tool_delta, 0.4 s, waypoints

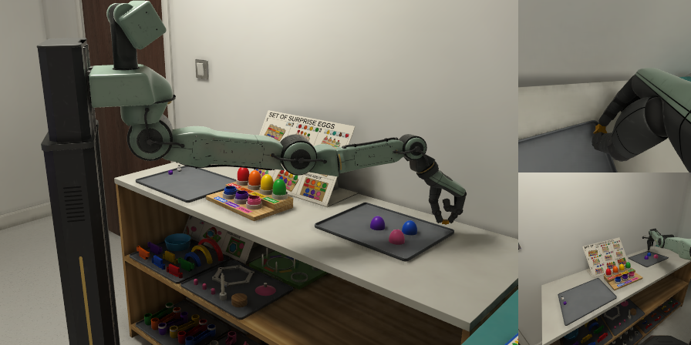R 566 655 1548, 0 100 0, 100 0 -5, 3, tips 19 42 148, 21 75 150, 8 52 85, -13 48 75. Camera 1468, 0 31 95, 100 1 0

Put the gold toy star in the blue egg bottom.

R500501451500500500497t502510497i502490497m500500493r500501495
